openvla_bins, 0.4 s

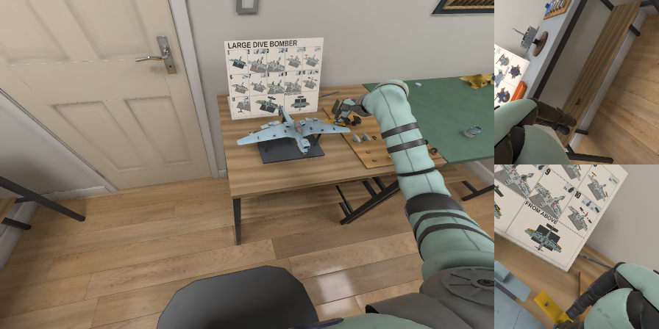R 334 -165 640, -14 50 85, 16 -84 52, 0, tips 14 31 105, 13 49 105, 6 38 52. L -572 334 273, 2 75 66, 100 -4 1, 81, tips 13 10 103, 18 -89 104, 3 -90 105. Base. Camera 1337, 3 -60 -80

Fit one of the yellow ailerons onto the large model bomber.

127 130 132 128 128 128 0 128 128 128 128 128 128 128 128 128 128 128 128 128 128 128 255 128 128 128 128 128 128 128 128 128 128 128 128
